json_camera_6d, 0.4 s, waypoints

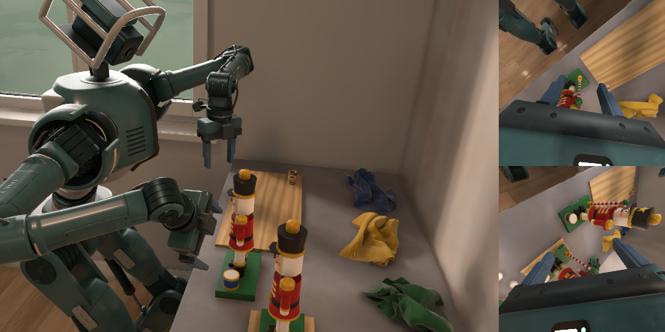R -82 146 933, 29 43 85, 21 -90 38, 110. L -82 -14 1229, -5 91 41, 83 -20 53, 60. Base. Camera 1501, 5 -91 -41
{"right": {"position": [-0.082, 0.146, 0.933], "rotation": [-0.932, -0.070, 0.356, 0.212, -0.901, 0.379], "gripper": 0.110}, "left": {"position": [-0.082, -0.014, 1.229], "rotation": [-0.560, -0.366, 0.743, 0.827, -0.198, 0.526], "gripper": 0.060}, "base": [0.000, 0.000, 0.000]}

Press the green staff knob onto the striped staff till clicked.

{"done": true}
